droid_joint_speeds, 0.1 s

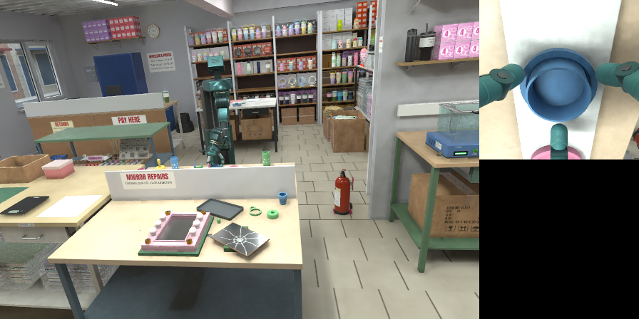R joints 33 9 127 -18 -100 -161, 358 -221 40, -1 1 -100, -48 88 1, 74, tips 0 -44 153, 39 23 152, -40 23 153. Torso joints 655. Base. Camera 2325 -854 827, -86 37 -35, 42 90 -9

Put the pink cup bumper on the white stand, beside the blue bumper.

[-0.12, 0.38, -0.05, -0.04, -0.32, -0.09, 0.51, 0.000, 0.000, 0.000, 0.000, 0.000, 0.000, 0.000, 0.000, 0.000, 0.000, 0.000, 0.000, 0.00]
